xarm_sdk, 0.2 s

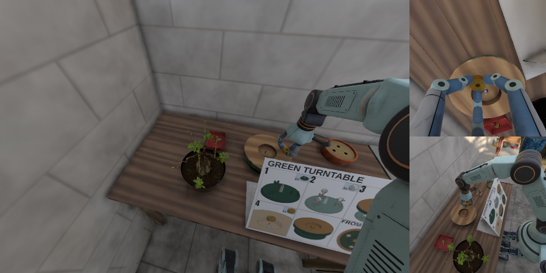R 514 -27 124, 0 0 -100, -54 84 -1, 23, tips 0 -19 146, 17 10 146, -18 10 146. Base. Camera 52 231 644, 64 17 -75, 26 -96 0
arm.set_servo_cartesian([513.7, -26.7, 123.9, -179.7, 0.1, -147.0])
arm.set_gripper_position(140)
arm.move_thumb(0.0, -18.8, 146.1)
arm.move_index(16.7, 9.9, 146.3)
arm.move_middle(-18.1, 10.4, 146.2)
base.move(0.0, 0.0, 0.0)

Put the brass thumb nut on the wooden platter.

arm.set_servo_cartesian([518.6, 4.7, 127.9, -179.7, 0.1, -125.0])
arm.set_gripper_position(52)
arm.move_thumb(0.0, -10.7, 142.5)
arm.move_index(6.7, 4.6, 141.9)
arm.move_middle(-7.0, 3.5, 141.2)
